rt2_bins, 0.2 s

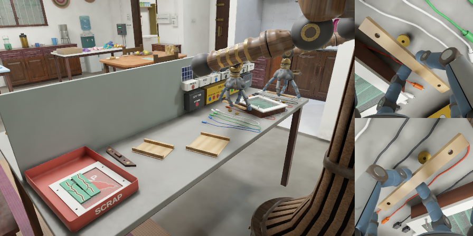R 486 -495 867, -1 4 -100, -1 100 4, 17, tips 0 -18 179, 127 0 171, 0 18 178, -127 0 172. L 598 -89 867, 0 -4 -100, 14 99 -4, 16, tips 0 17 179, 129 0 171, 0 -19 179, -127 0 171. Base. Camera -245 1143 1397, 69 -61 -39, -67 -74 -3

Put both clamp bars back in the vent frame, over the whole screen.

0 128 128 135 128 128 128 252 128 128 128 128 128 128 128 128 128 128 128 128 129 128 136 128 128 128 253 128 128 128 127 128 128 128 128 128 128 128 128 128 128 128
